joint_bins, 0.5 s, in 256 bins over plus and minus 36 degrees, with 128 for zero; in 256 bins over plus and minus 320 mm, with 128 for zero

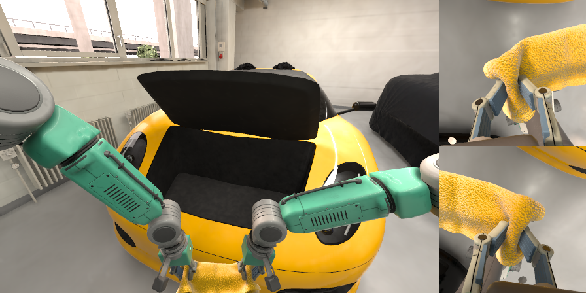R joints 91 24 63 107 -96 -57 84, 429 -83 723, 0 14 -99, 0 -99 -14, 12. L joints 115 4 31 108 -68 -23 76, 429 96 723, 0 -14 -99, 0 -99 14, 12. Torso joints 241. Base. Head 0 26. Camera 135 -2 1276, 90 0 -44, 0 -100 0

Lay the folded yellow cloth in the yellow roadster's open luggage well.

128 129 128 129 127 128 128 15 129 127 128 128 128 128 129 14 128 175 163 105 128 128
